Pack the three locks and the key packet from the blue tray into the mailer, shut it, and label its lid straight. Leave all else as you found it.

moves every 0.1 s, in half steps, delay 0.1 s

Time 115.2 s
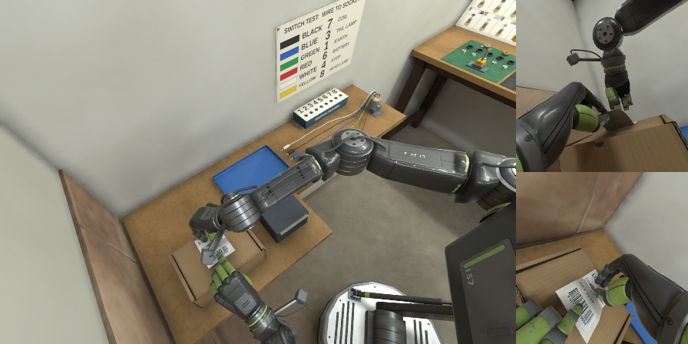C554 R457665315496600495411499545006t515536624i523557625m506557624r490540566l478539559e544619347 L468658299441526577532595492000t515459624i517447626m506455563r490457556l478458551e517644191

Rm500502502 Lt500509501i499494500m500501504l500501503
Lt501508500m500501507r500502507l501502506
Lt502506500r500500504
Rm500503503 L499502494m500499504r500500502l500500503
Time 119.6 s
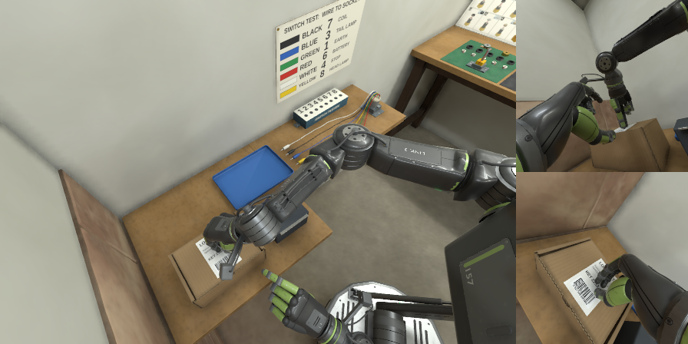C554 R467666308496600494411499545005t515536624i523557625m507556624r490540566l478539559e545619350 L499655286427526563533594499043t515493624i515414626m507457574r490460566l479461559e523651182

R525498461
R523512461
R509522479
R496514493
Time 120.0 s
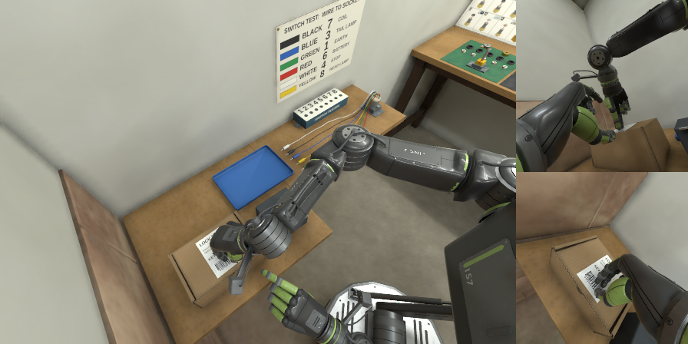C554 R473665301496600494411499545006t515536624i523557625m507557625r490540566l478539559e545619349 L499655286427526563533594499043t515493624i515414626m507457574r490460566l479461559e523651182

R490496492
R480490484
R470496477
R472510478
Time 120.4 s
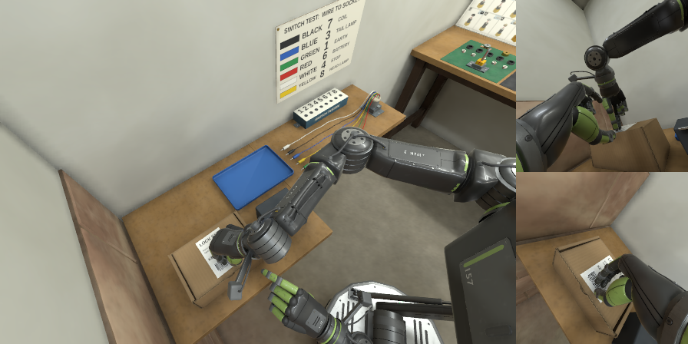C554 R471665300497600494411500545006t515536624i523557625m507557625r490540566l478539559e544618347 L499656286427527563533594499043t515493624i515414626m507457574r490460566l479461559e523651182

R483520488
R491510498t500488500i500512500m500512500
R496490499t500483500i500513500m500516500
R495468512494500501500t500490500m500516501e513480538
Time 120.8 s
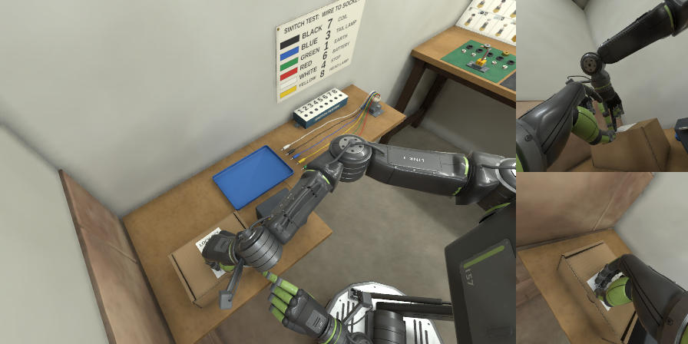C554 R468666297497600494411500545009t515534624i523559625m506558624r490540566l478539559e542619343 L499655286427526563533594499043t515493624i515414626m507457574r490460566l479461559e523651182

R491452531485500506500t500485500i500516500m500517500e524478562
R487448557478500512500t500484500i500517500m500516500e538484587
R485454574471500515500
R485458580467500516500m500505500
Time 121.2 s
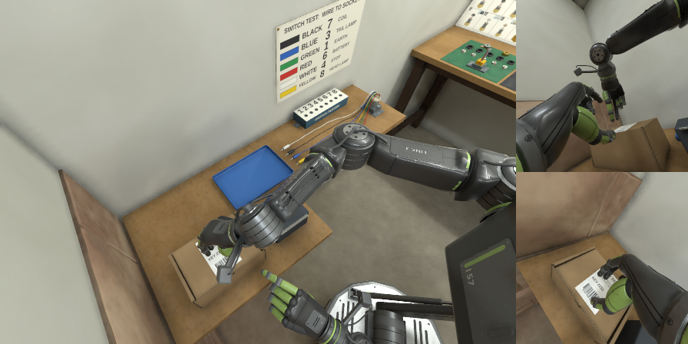C554 R467657303492599485411500545051t515514625i523580626m507581625r490540566l478539559e546616351 L499656286427527563533594499043t515493624i515414626m507457574r490460566l479461559e523651182

R485460580467500516500
R485464572471500515500
R487472555478500512500
R490484533485500506500
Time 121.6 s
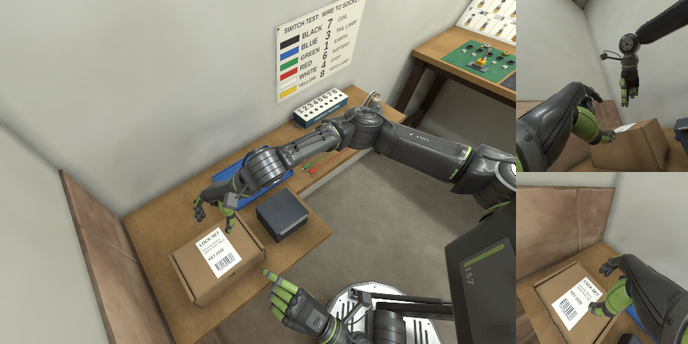C554 R464647320480590462411500545064t515507624i523586625m507586625r490540566l478539559e556619367 L499655286427527563533594499043t515493624i515414626m507457574r490460566l479461559e523651182

R493494512
R494502501498500500500
hold
hold
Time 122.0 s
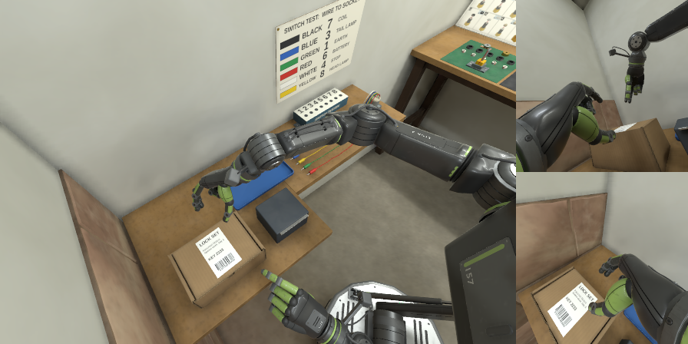C554 R463644325478587456411500545064t515507624i523586625m507586625r490540566l478539559e558620370 L499655286427526563533594499043t515493624i515414626m507457574r490460566l479461559e523651182

hold
hold
R498504500
hold
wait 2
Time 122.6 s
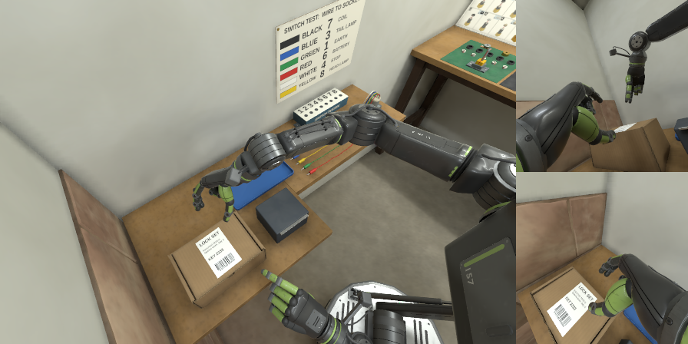C554 R463644325477587456411500545064t515507624i523586625m507586625r490540566l478539559e558620370 L499656286427526563533594499043t515493624i515414626m507457574r490460566l479461559e523651182

hold
hold
hold
hold
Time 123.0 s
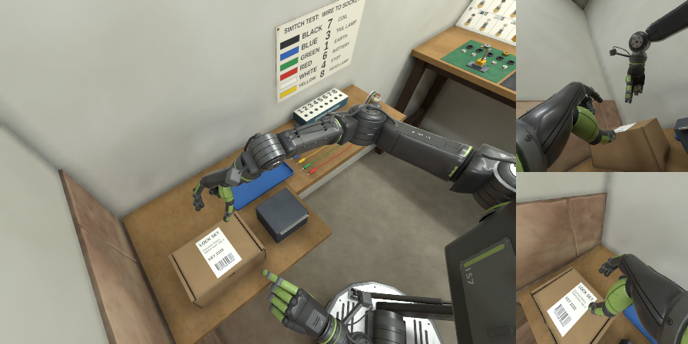C554 R463644325477587456411500545064t515507624i523586625m507586625r490540566l478539559e558620370 L499656286427526563533594499043t515493624i515414626m507457574r490460566l479461559e523651182

hold
hold
hold
hold
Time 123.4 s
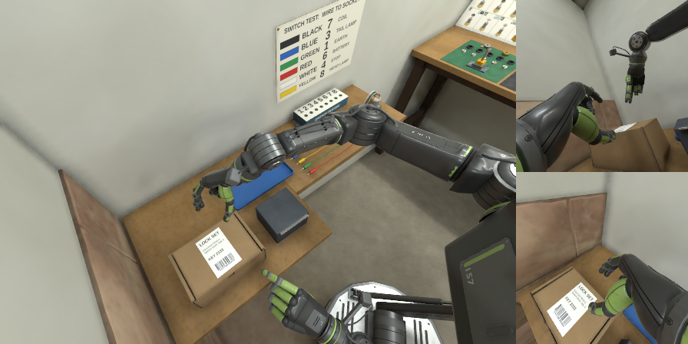C554 R463644325477587456411500545064t515507624i523586625m507586625r490540566l478539559e558620370 L499656286427526563533594499043t515493624i515414626m507457574r490460566l479461559e523651182

done
